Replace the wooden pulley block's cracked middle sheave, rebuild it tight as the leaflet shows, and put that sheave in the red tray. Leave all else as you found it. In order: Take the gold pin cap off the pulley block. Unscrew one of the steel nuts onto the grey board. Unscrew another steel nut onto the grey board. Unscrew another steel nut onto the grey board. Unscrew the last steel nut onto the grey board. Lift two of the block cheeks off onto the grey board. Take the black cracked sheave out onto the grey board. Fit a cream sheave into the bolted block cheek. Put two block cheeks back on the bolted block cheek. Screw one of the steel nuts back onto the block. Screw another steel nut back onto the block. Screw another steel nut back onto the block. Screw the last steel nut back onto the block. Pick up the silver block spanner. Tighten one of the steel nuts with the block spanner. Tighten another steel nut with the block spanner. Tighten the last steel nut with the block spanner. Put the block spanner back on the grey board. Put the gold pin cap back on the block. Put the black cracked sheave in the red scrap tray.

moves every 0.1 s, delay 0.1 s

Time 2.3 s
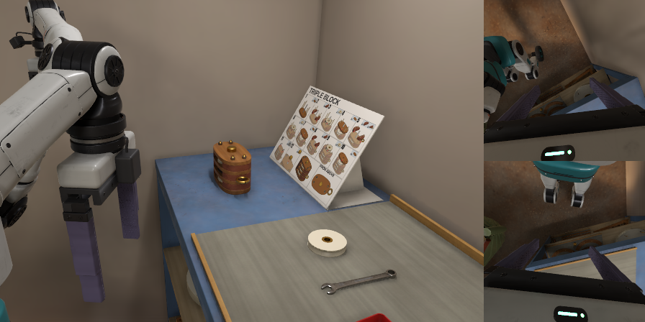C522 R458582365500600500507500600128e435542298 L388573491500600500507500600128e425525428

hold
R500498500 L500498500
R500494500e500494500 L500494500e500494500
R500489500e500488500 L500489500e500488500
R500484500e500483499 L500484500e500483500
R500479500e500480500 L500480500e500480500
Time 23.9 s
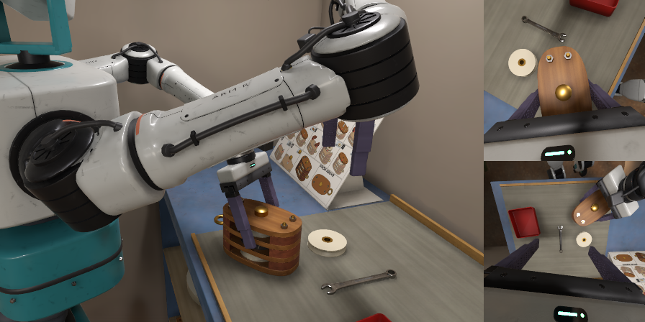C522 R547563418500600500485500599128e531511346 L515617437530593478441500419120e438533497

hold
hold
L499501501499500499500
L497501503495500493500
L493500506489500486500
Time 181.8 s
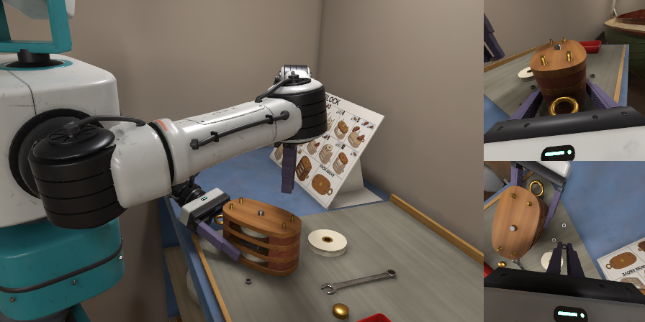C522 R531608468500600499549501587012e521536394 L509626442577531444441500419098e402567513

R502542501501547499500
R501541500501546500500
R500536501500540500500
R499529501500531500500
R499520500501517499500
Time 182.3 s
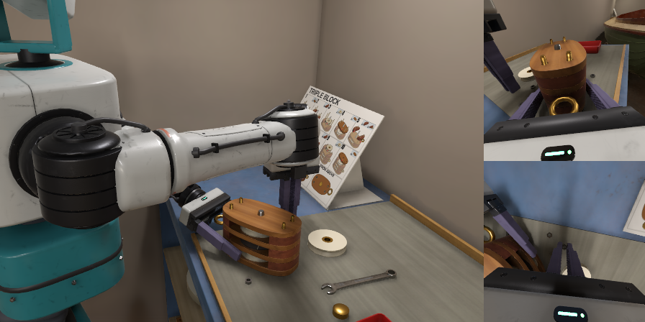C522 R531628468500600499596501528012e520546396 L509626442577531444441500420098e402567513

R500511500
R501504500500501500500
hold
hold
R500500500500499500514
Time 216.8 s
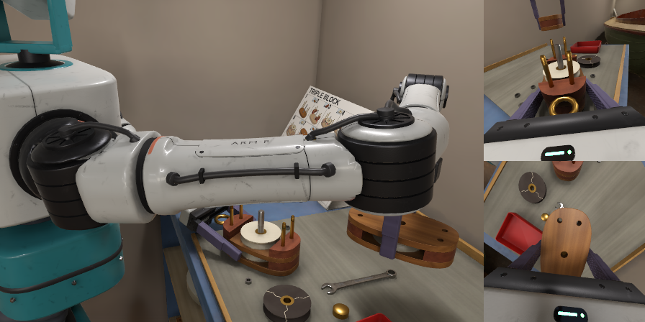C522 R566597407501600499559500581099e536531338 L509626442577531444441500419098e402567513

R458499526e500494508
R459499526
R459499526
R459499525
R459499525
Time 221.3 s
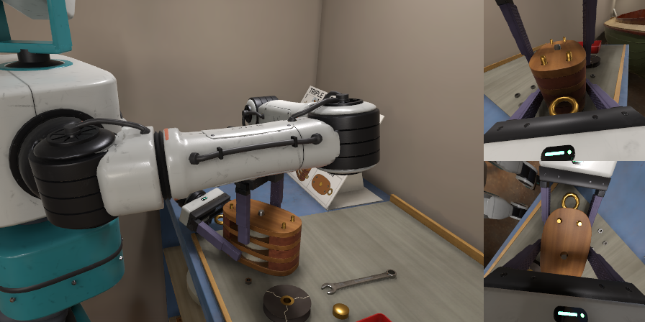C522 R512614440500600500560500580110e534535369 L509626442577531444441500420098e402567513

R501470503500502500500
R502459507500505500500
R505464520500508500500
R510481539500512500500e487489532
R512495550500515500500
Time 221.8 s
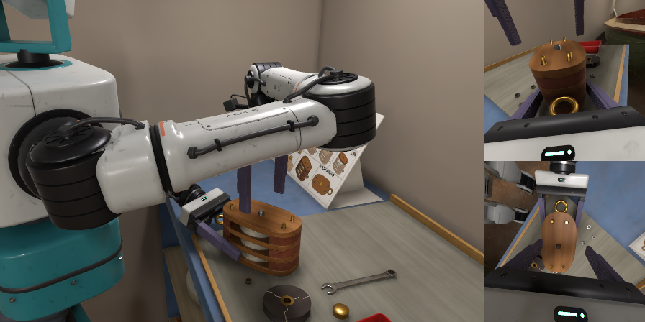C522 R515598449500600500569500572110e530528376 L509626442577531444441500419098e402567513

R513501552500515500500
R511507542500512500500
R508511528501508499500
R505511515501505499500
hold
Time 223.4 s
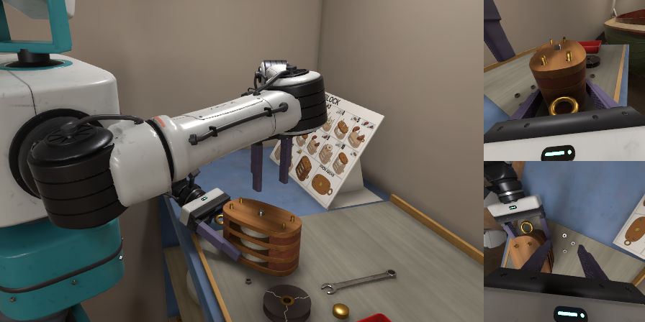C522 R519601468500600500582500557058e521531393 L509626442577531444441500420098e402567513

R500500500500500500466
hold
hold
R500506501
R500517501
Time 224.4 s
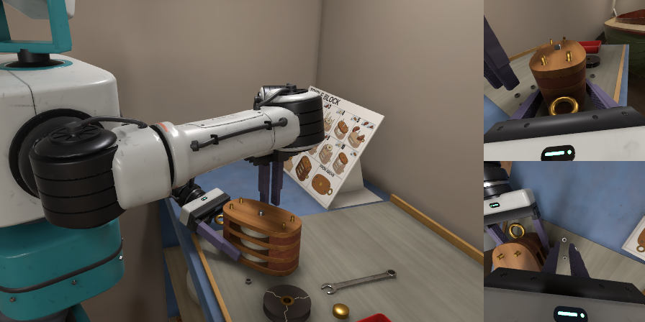C522 R519619468500600500583500556024e521540395 L509626442577531444441500420098e402567513

R500532501
R500526500
R500518500
R500510501
R500504500
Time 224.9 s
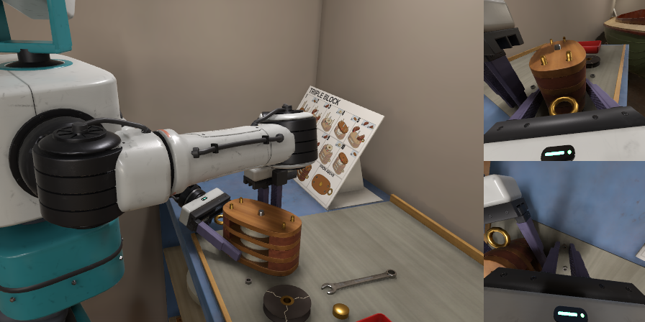C522 R519631469500600500583500556024e520547396 L509626442577531444441500420098e402567513

hold
hold
hold
R500500500500500500476
hold
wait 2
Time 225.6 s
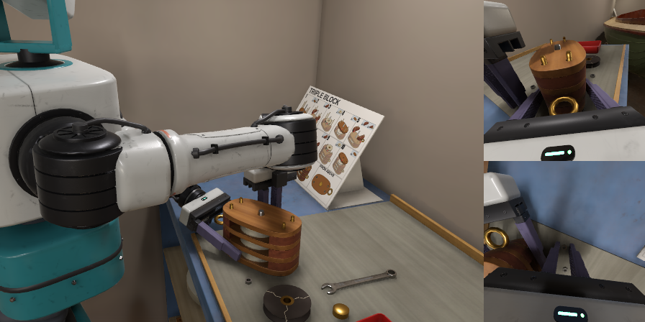C522 R519631469500600500583500556022e520547396 L509626442577531444441500420098e402567513

hold
hold
R500493500500495500500
R500482500500485500500
R500471500500472500500
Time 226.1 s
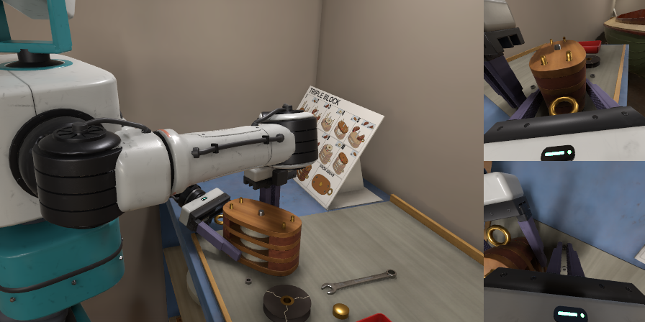C522 R519628469500600500577500564012e520545395 L509626442577531444441500420098e402567513

R500465500500460500500
R500462500500453500500
R500461500499451500500
R497462498499451501500
R493464494499450501500
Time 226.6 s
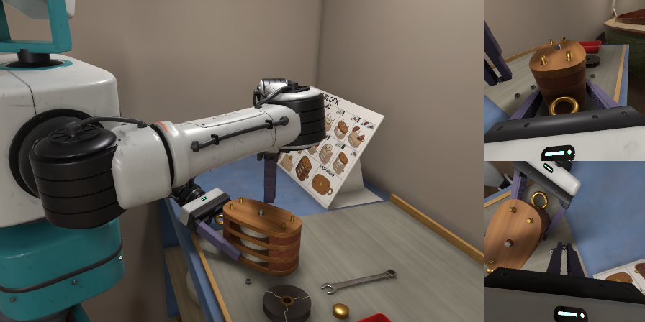C522 R518605468500600500492500600012e522535393 L509626442577531444441500420098e402567513

R486470488500450500500
R478479482500451500500
R474489477499451500500
R471496475499450500500e508495485
R474502478499456501500e507497486
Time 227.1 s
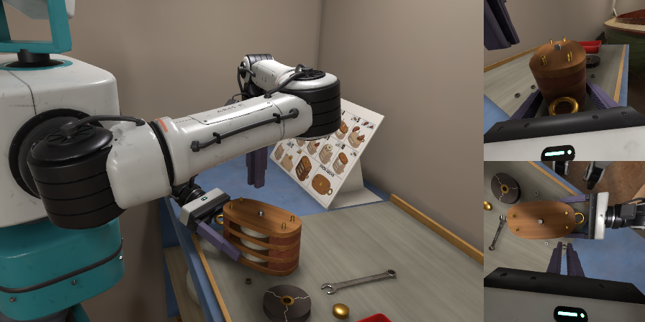C522 R507597458501600501419500559012e526530385 L509626442577531444441500420098e402567513

R482508484499466501500e505505492
R490510491499479501500e503506496
R495505496500491500500
R498501499
hold
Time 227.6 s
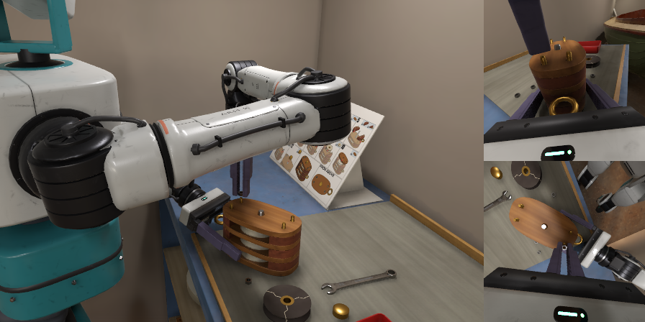C522 R501600453500600500404500528012e528531383 L509626442577531444441500420098e402567513

hold
hold
R500504499
R501507498
R501508498
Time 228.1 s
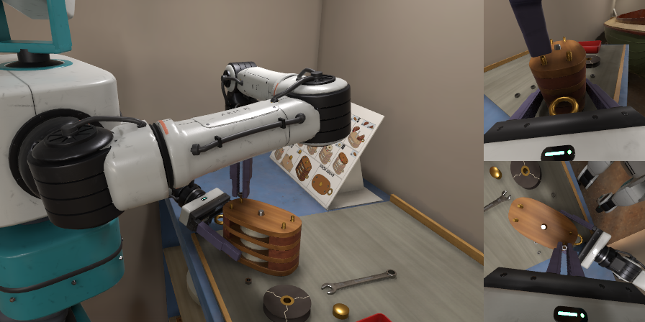C522 R501601453500600500404500528012e528531382 L509626442577531444441500420098e402567513

R500508499
R500505500
hold
hold
R501502500500523500500
R501502500500547500500
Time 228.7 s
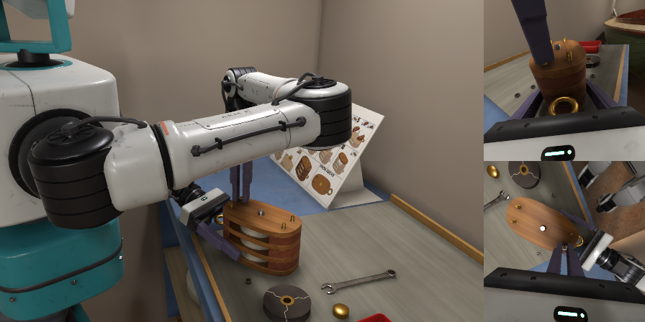C522 R501603453500600500405500532012e528532382 L509626442577531444441500420098e402567513

R501502500500555500500
R501502500500556500500
R501502500500556500500
R501502500500556500500
R501502500500556500500e499494500
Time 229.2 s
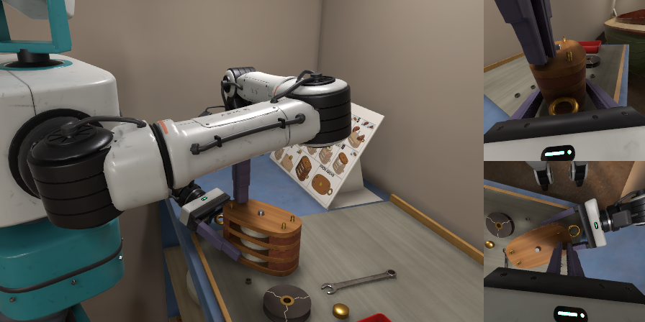C522 R501603453500600500479500598012e528531383 L509626442577531444441500420098e402567513

R501502499500556500500
R501502499500556500500
R501502499500556500500
R501502499500556500500
R501502499500556500500
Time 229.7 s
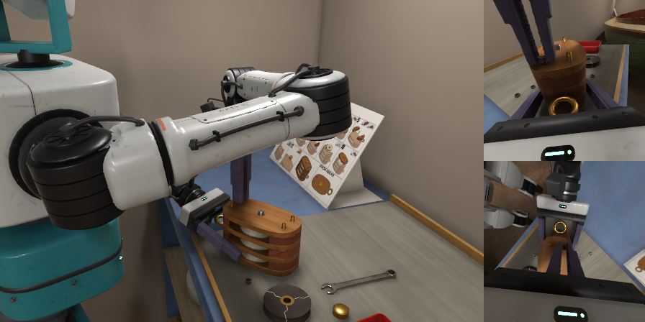C522 R501603453500600500574500567012e527528383 L509626442577531444441500419098e402567513

R501502499499557500500e498493501
R501502499499557500500
R500502499500556500500
R500502499500556500500
R500502499500556500500
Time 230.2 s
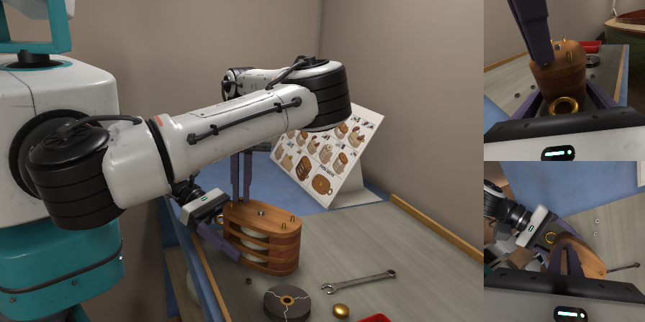C522 R502603453500600500595500468012e527525383 L509626442577531444441500419098e402567513

R500502499500556500500e498493501
R500502499499556500500
R500501499499556501500
R500501499500556500500
R500501499500556500500e496490502
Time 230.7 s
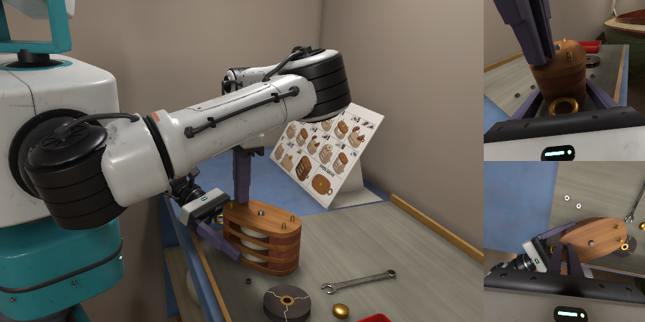C522 R502603453500600500518500402012e526522383 L509626442577531444441500420098e402567513

R500501500500555500500
R500501500500551500500
R500501500500532500500
hold
hold
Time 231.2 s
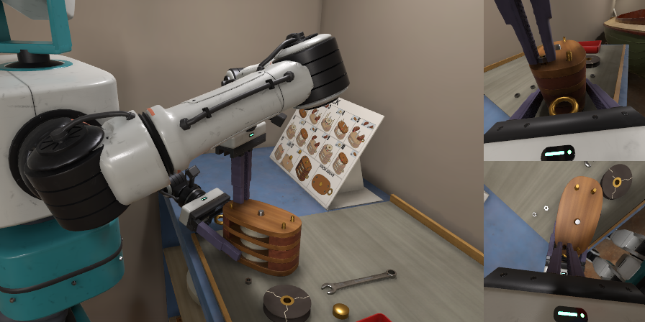C522 R502603453500600500441500419012e524518383 L509626442577531444441500420098e402567513

hold
R500501500500500500514
R500501500500500500510
hold
hold
hold
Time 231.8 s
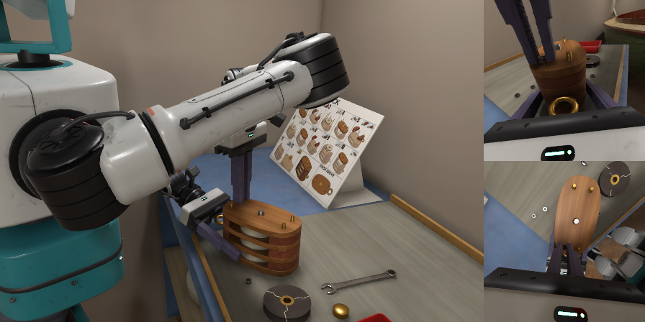C522 R502603453500600500441500419022e524518383 L509626442577531444441500420098e402567513

hold
R500500500500487500500
R500500500500464500500
R500500500500448500500
R500500500500443500500
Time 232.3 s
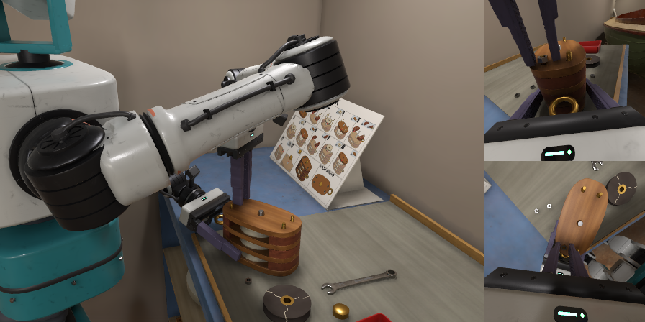C522 R501603453500600500473500404022e525520383 L509626442577531444441500420098e402567513

R500500500500442500500
R501500501500442500500
R500500501500443500500e501505501
R500500500500443500500
R500500500500442500500
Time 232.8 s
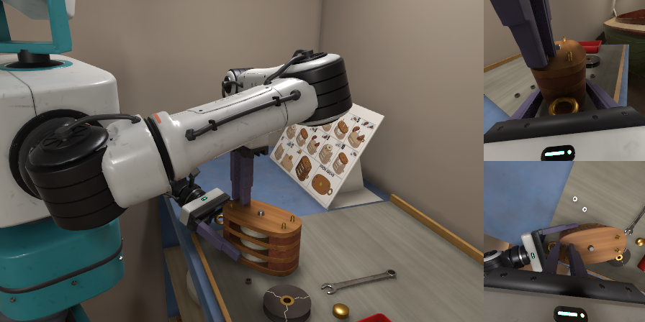C522 R501603453500600500573500432022e526524383 L509626442577531444441500420098e402567513

R500500500500443500500
R500500500500443500500
R500500500500442500500
R500500500500442500500
R501500500500443500500e501503499
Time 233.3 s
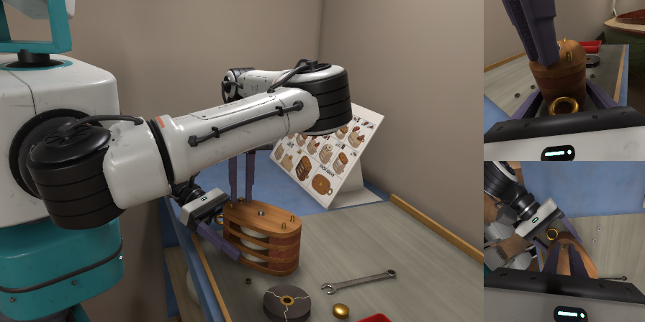C522 R501603453500600500594500534022e527528383 L509626442577531444441500420098e402567513

R500500500500443500500
R500500500500443500500
R500500500500443500500
R500500500500443500500
R500500500500442500500
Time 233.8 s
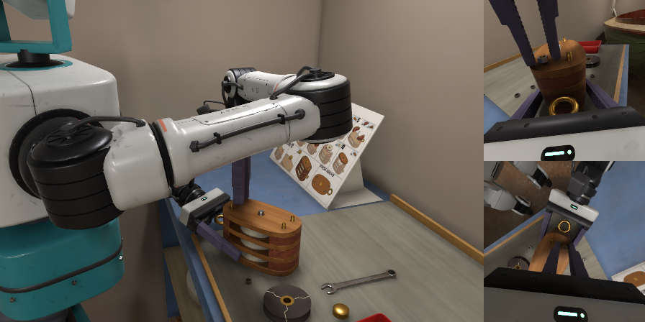C522 R502603453500600500514500599022e528531382 L509626442577531444441500420098e402567513

R500500500500442500500
R500501500499443500500e499501502
R500500500500443500500
R500499501500442500500
R501500500500442500500
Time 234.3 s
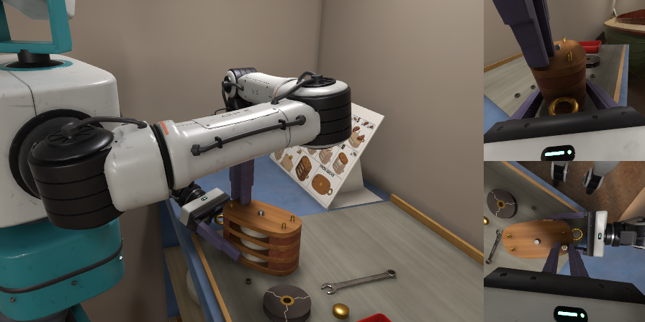C522 R501603453500600500419500558022e528533382 L509626442577531444441500420098e402567513

R500500500500456499500
R500500500500479499500
hold
hold
hold
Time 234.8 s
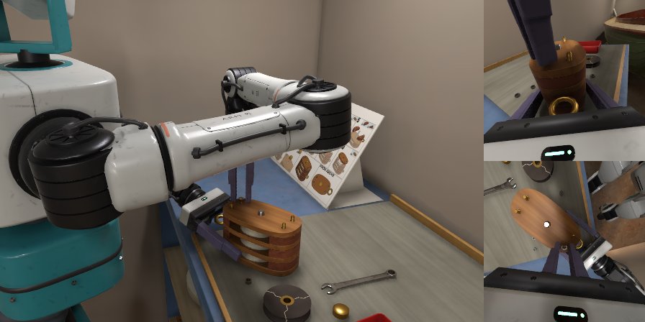C522 R501603453500600500400500510022e528533382 L509626442577531444441500420098e402567513

R500501500500500500478
hold
hold
hold
hold
hold
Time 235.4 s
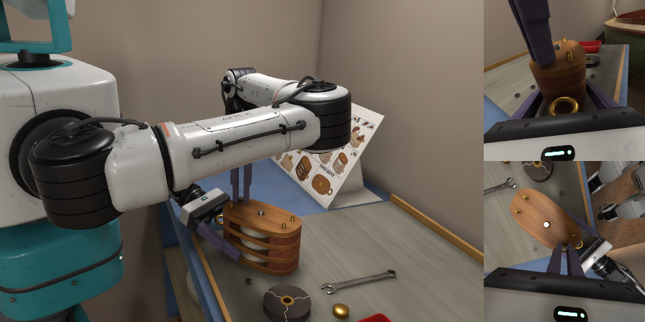C522 R501603453500600500400500510012e528534383 L509626442577531444441500420098e402567513

R500500500500513500500
R500500500500537500500
R500500500500552501500e500495499
R500500500500557501500
R500500500500558500500
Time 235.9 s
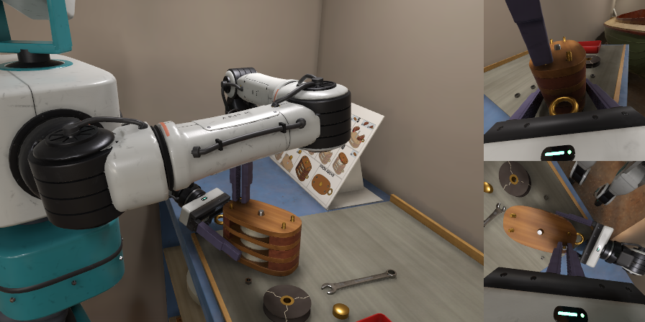C522 R501603453500600500422500563012e528532383 L509626442577531444441500419098e402567513

R501500500500557500500
R501500500500557500500
R501500499500558500500
R501500499500558500500e499493500
R501500499500557500500
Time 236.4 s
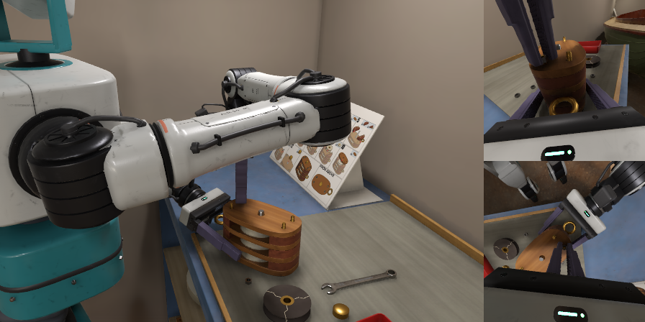C522 R501603453500600500520500598012e528530383 L509626442577531444441500420098e402567513

R500500499500557500500
R500500499500557500500
R500500499500557500500
R500500499499558500500
R500500499499558500500e498493501
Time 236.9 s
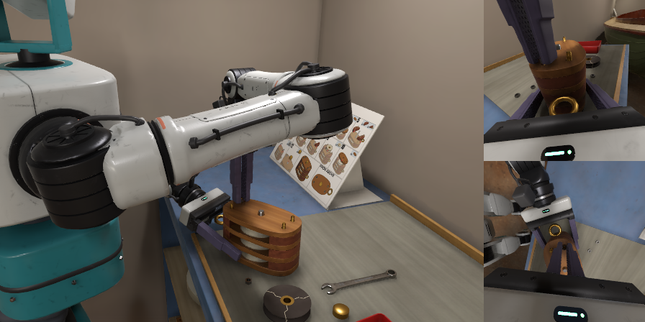C522 R501603453500600500596500528012e527528383 L509626442577531444441500419098e402567513

R500500499500557500500
R500500499500557500500
R500500499499557500500
R500500499499557500500e497491501
R500500499500558500500
